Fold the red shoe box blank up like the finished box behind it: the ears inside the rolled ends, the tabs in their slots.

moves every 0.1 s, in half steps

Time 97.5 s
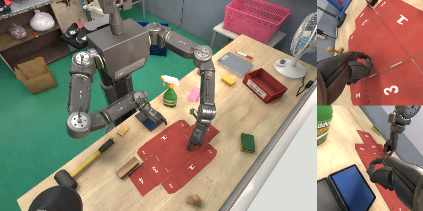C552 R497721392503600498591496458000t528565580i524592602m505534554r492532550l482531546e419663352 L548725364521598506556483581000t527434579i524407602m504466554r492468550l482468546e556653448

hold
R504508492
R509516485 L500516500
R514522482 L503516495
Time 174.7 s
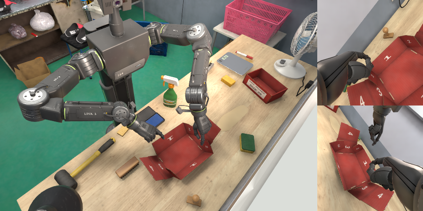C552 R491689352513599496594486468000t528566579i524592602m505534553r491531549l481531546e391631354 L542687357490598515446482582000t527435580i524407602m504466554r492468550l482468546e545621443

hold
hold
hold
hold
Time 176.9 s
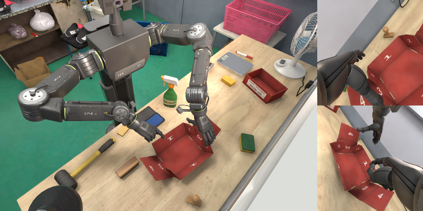C552 R492689352513599496594487468000t528566579i524592602m505534553r491531549l481531546e391631354 L543687357490598515446482582080t513531590i518390590m503389591r490390588l474396571e545621444

Lt498500499
Rt500498503i500501499m500500501 Lt498500500
Rt500482518i498506497m500501512r500499505l501500501 Lt500500499
Rt496448528i496512493m499517535r499505527l501498512
Rt488417513i494515490m499551542r498535547l498514537
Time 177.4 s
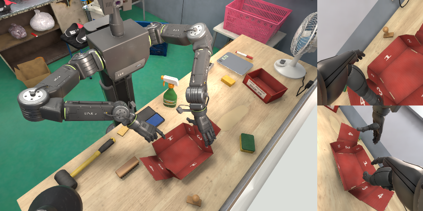C552 R492689352513599496594487468022t527535604i521601598m504540578r491531566l482529553e391631354 L543687357490598515446482582080t513531589i518390590m503389591r490389588l474394569e545621444

Rt487425495i495512490m499572524r495567537l494551538
Rt489450484r499570513l492572513
Rt495477486i499503497l493560488
Rm500512495l498529482
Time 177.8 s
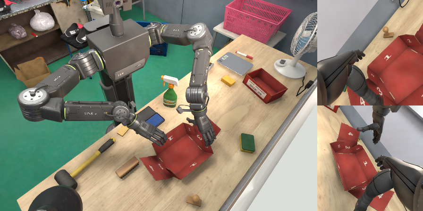C552 R492689352513599496594487468081t514470591i517610589m504606593r489604592l473600576e391631354 L543687357490598515446482582080t513531588i518390590m503389591r490389588l474394569e545621444

Rr501510494l500510490
Rt499499499
hold
R507510525500504500500t500505504i500494505m500494504r500495504l502495505 L507514489500496500500e499528486
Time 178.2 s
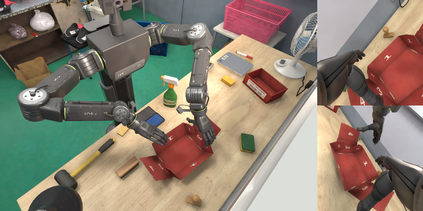C552 R492689352513599496594487468081t513469590i517610590m504611591r490611588l474605571e391631354 L543687357490598515446482582080t513531588i518390590m503389591r490389588l474394569e545621444

R520526563499510498500t500510508i500490509r500491507 L518540465501492502500e489562460
R531542600499516498500t500511508i500489509m500490508r500488509l502492508 L523566449502490503500
R539548617499520496500t500508505i500487508m500488508r500488508l500490508e599522480 L525584447504490505500
R540552621499520496500t500505503i500486508m500488508r500488507l500489508e616528482 L519588459502492503500
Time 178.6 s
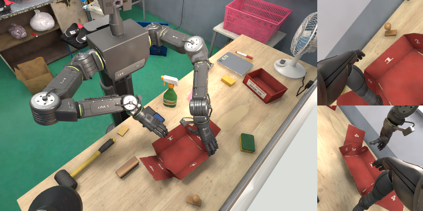C552 R497696368513599494590486460081t513480598i517596600m504598600r490597598l477591583e401634352 L546698349487598517442479579080t513531588i518390590m503389591r490389588l474394569e542632436

R539554620498520494500t500503502i500487506m500488506r500488505l500491506e628538488 L513588477500494500500
R535560608499518496500t500505503i500488504m500488504r500489503l500492504e627550496 L505584491
R531570588499514496500t500506503i500490501m500488501r500490501e616560505 L502582499
R526580561t500508503i500494500m500489500l500495502 L500564503
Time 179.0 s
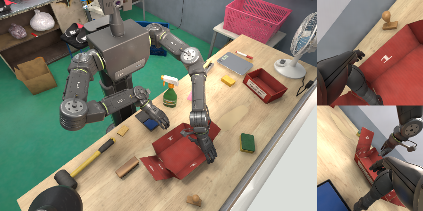C552 R502705383514599492586484451081t513485601i517582606m504585605r490584602l477580590e422641351 L547711347487598517441479578080t513531588i518390590m503389591r490389588l474394569e539643431

R521586537t500510503i500496500m500495500r500495500 L498538504
R512572518t500511502i500497500m500495500r500495500 L500516503
R505544509500500500500t500509501
Rt500507500l499503499
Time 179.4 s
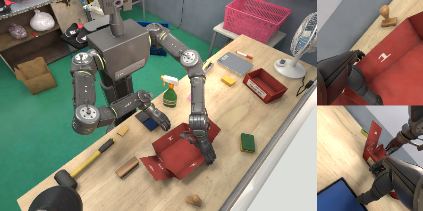C552 R505718388514599491585483450067t513498604i517577605m504577605r490578602l478575592e430651352 L548716346487598516441479578080t513531588i518390590m503389591r490389588l474394569e538646431

Rt500504500i500498500
Rt500512501i500494501m500497501 L498498504
Rt500501500i501500500m500500501
Ri500502500
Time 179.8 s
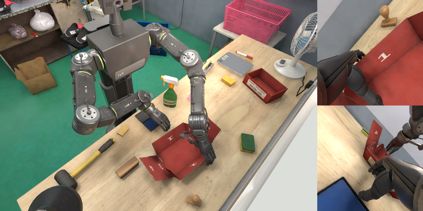C552 R505718388514599491585483450055t513506605i518573606m504575605r490577602l477577591e430652352 L547716347487598516441479578080t513531588i518390590m503389591r490389588l474394569e538646431

hold
R500498500
hold
hold
hold
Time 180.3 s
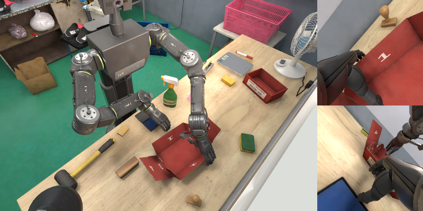C552 R505718387514599491585483450062t513502604i517577605m504576606r490577602l477577591e430651352 L547716346487598516441479578080t513531588i518390590m503389591r490389588l474394569e538646431

R508498491 L491494515
R515496480e502490499 L481490528e526492517
R520496474e502486499 L475486536e533490522
R523496474 L473484537
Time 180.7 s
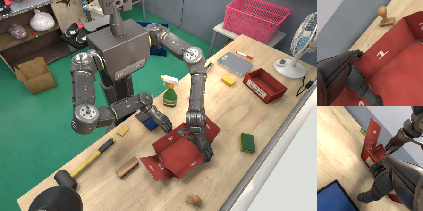C552 R508718384514599492585483450062t513502604i517577605m504576606r490577602l477577591e430650352 L544715350488598516440480578080t513531588i517389589m503389591r490389588l474394569e542644434

R523496471 L473486540
R523494471 L471486538
R522494470 L471486538
R522494473r499500500 L475486536
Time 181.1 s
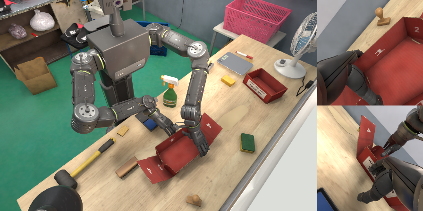C552 R511717379514599492585483450062t513502604i517577605m504576606r490577602l477577591e429649352 L540713356488598516440480578080t513531588i517389589m503389591r490389588l474394569e546640438

R515496480 L481490525
R508498491 L490496516i501501501
L495504509493500495500
L497510505487500490500e512512511
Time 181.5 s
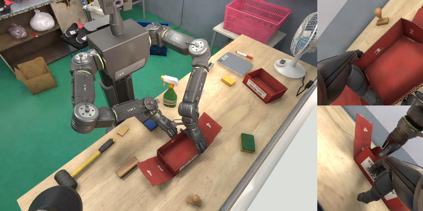C552 R513717377514599491585483450062t513502604i517577605m504576606r489576602l477577591e429648352 L538712359489598514440482578080t513531588i518389589m503389591r490389588l474394569e548638440

L497516505480500485500i500502501e513518510
Rr500502500 L497516505480500485500i500502502e510512510
L497512505486500488500e504510502
Li500503502e500504500
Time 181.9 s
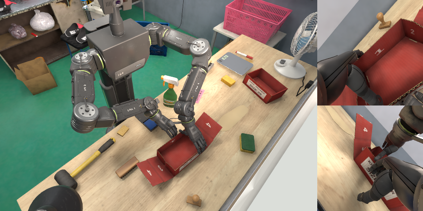C552 R513717377514599491585483450062t513502604i517577605m504576606r489577602l477577591e430648352 L538714359496600505439494579080t513532588i518388589m503389591r490389588l474394569e550639442

Lt499499501i500503502
hold
Li500504503
hold
Lt499499502
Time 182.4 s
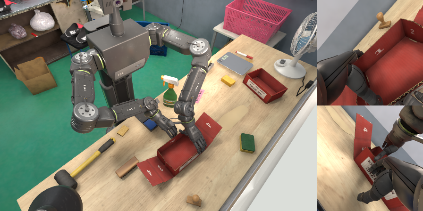C552 R513717377514599491585483450062t513502604i517577605m504576606r489577602l477577591e430649352 L538714359496600505439494579080t513532588i518389589m503389591r490389588l474394569e549639441

hold
R486496508
R462488517500496500500e474490493
R436480515500490500500e444480491 Lt499498502i500505503
R416472500500484500500r500499500e409470488
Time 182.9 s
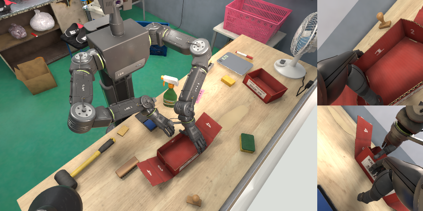C552 R508716379515599492586483452062t513502604i517577605m504576606r489578602l477577591e425647351 L538714359496600505439493579080t513532588i518390589m503389591r490389588l474394569e549638441

R404468479500478500500e377466493 Lt498498502i500504503
R398464461501474502500
R395464448501470502500
R394464441501470502500e319494536 Li500505504
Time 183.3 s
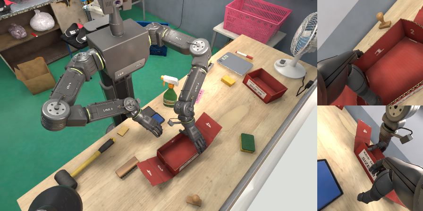C552 R491710373516599494592483465062t513502604i517577605m504576606r489577602l477577591e402641351 L538714359496600505439494579080t512532588i518389589m503389591r490389588l474394569e549639441

R397468434500470500500e322512552
R400474426502470499500e336524564 Lt499498503i500505504
R406482417501472494500e361530569
R411490407499474493500e394530566
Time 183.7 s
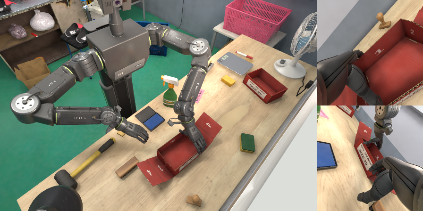C552 R474706361517599497597483482062t513502604i517577605m504576606r489577602l477577591e373644360 L538713359496600505439494579080t512532589i517389589m503389591r490389588l474394569e549639441

R416500401498476491500
R422508396498478491500 Li500506504
R428512394500478490500 Lt500497502
R435514393500478490500
